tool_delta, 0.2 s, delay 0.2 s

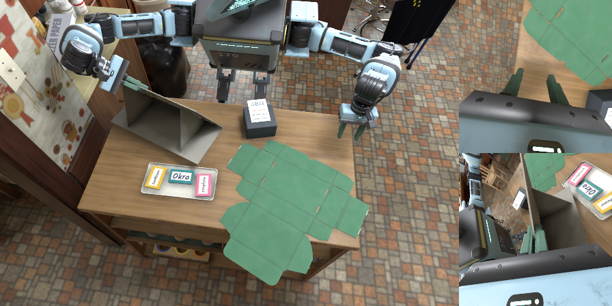R -296 727 687, 77 64 -1, -42 49 -76, 3. L 405 879 597, -3 98 -18, -99 0 15, 48. Base. Camera 1879, -1 86 52, 100 2 0

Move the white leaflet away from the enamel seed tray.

R450482465478519524497 L500499500 B500500500
